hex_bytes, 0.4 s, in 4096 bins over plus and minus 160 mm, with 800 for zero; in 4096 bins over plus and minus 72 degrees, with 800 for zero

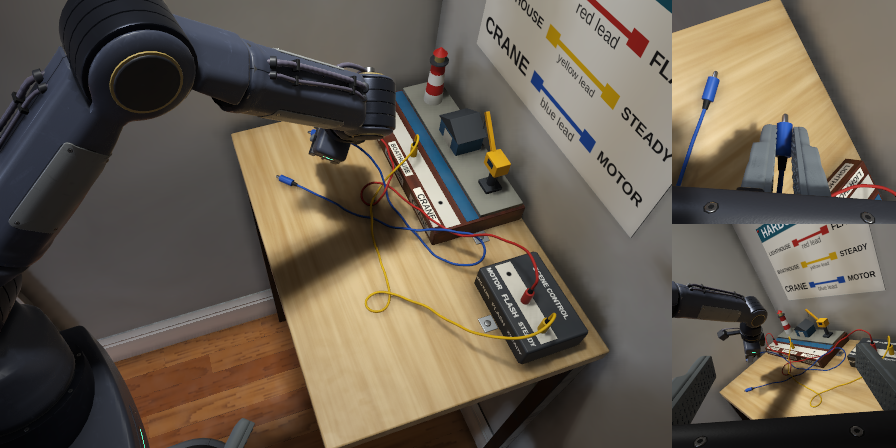R -23 409 73, 37 7 93, 87 34 -37, 110. L -40 636 642, -32 76 57, 32 -48 82, 12. Camera 1545, -2 81 58, 100 2 0

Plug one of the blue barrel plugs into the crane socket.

80080080180080080000055F7CC55F7765645CFFFF
